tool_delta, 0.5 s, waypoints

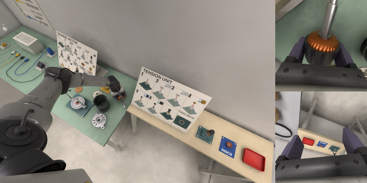R 479 622 -311, 12 98 13, -99 13 -2, 94. L -131 872 445, 18 98 -4, -92 15 -36, 68. Base. Head 45 61. Camera 1731, 0 88 48, 100 0 0

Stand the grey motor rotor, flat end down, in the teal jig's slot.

R499500501500500500500 L466503488460494506490
